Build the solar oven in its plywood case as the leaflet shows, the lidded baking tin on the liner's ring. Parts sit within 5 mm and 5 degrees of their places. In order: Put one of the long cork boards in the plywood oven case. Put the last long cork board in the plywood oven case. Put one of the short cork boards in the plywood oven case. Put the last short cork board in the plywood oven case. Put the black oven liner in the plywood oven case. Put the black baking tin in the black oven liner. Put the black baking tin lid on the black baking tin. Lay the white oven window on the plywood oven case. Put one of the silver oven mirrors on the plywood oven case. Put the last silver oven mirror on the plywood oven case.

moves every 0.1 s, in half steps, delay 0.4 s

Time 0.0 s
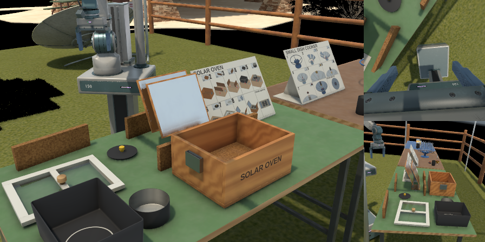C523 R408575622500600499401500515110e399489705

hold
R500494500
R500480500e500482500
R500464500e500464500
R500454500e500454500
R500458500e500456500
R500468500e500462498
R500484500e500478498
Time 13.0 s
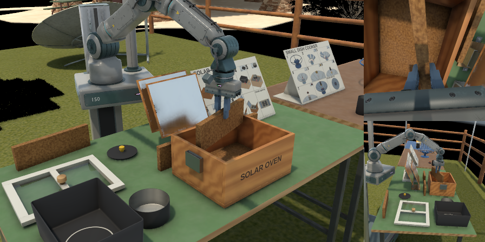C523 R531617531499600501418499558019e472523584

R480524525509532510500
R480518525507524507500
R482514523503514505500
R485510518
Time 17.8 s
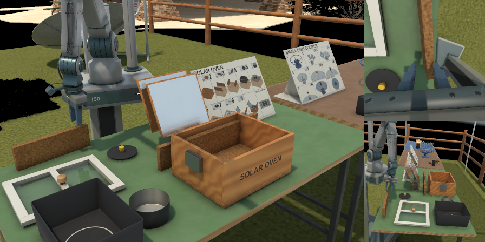C523 R392636570492599509432488572034e408493587

R475504480
R453508457
R440512449
R443514452
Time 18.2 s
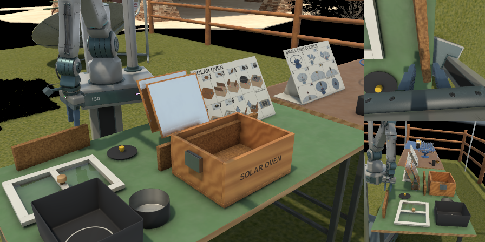C523 R391636570492599509432488572034e408494587

R455522464
R466530472
R473534479
R477532482
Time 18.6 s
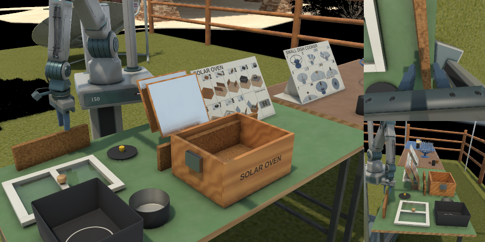C523 R382638563492599509432488572034e403496584

R486520489
hold
hold
hold
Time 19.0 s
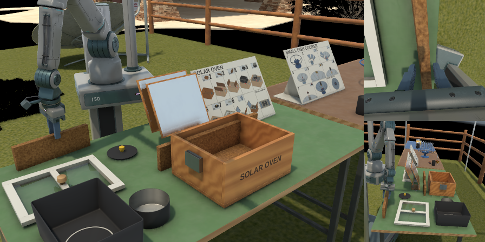C523 R375644557492599509432488572034e397502577

R498500500498502500466
hold
R500500502500500500500
hold
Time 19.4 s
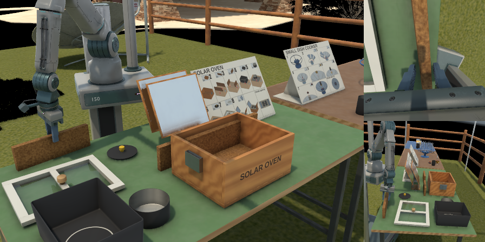C523 R374646556492599509432488572034e395505575

R502496500
R509478495e503484519
R520458489500502500500
R544446479498508500500
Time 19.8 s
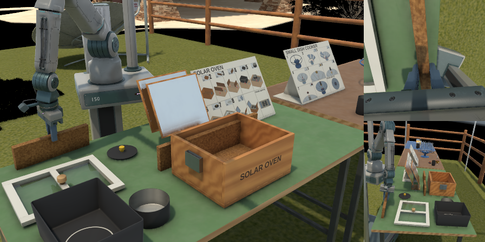C523 R374646556492599508432488573019e395505575

R570446471498512500500
R585448464498514500500
R590448463496514499500
R592448461496514499500
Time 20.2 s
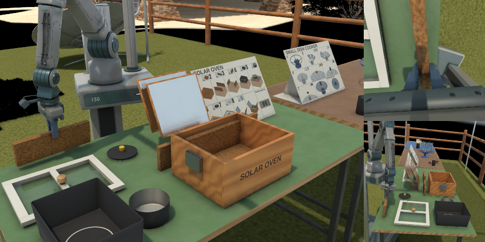C523 R376640555492599509433488573019e396502579

R594450461496514499500
R594452461496514499500
R594452461496514497500
R594452461498516498500
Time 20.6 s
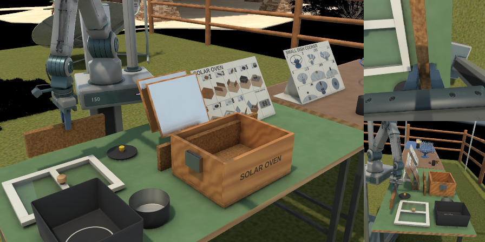C523 R394629548493600507441490580019e408495585

R594452461498516498500
R596454462496514499500
R596456462496514499500
R597458464496516499500
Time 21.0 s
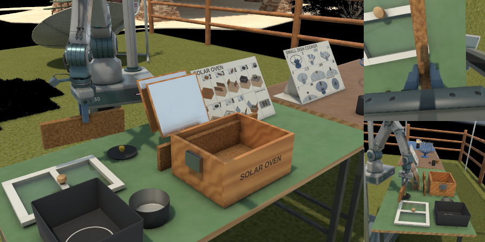C523 R416618539495600505451493587019e420492591

R598460462498516498500
R600460462496514497500
R599464464496514497500
R601468467496516497500
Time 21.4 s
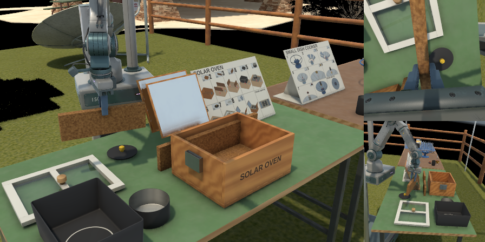C523 R436609531496600504460495592019e428491593

R603470467498516498500
R605476467498516500500
R607484470496514499500
R608490472496514497500
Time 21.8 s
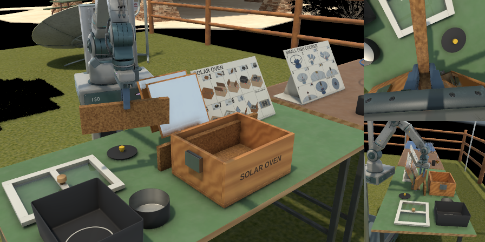C523 R454602525498600502469497595019e434493593

R608492474496514497500
R610494474498512498500
R608498476498510498500
R595498480498506498500
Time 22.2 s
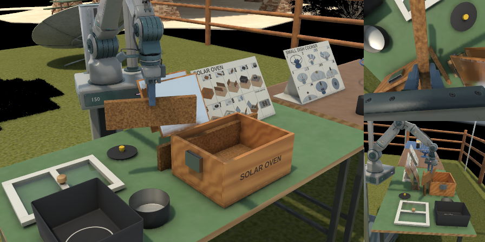C523 R479598518499600501481499598019e446500589

R580498483498504498500
R567498487
R559500490500502500500
R536500494
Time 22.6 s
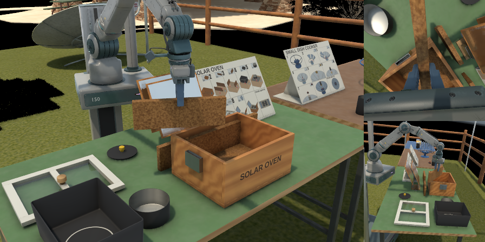C523 R499597514500600500488500599019e455507585

hold
hold
hold
hold
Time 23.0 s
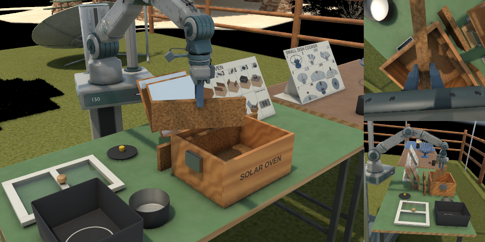C523 R513597511500600500490500599019e464518582

hold
B503500504
B513500518
B527501537
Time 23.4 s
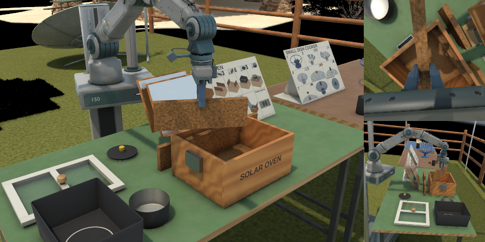C523 R513597511501600500490500599019e463517582

R504502499 B539502555
R506502501 B546503564
B547503564
B542502558
